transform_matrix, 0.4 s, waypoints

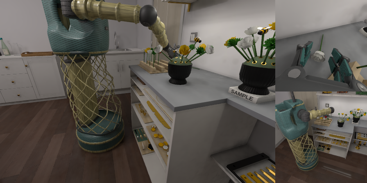R 864 148 939, 76 -30 -57, -31 -95 9, 62. Base. Camera 734 -1091 1146, -22 89 -40, 97 23 -1
matrix: 0.571 -0.311 0.760 0.864 -0.111 -0.946 -0.304 0.148 0.814 0.089 -0.575 0.939; gripper: 0.062
base: 0.000 0.000 0.000

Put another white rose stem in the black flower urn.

matrix: 0.571 -0.310 0.760 0.879 -0.111 -0.947 -0.303 0.141 0.813 0.088 -0.575 0.917
base: 0.001 0.000 0.000
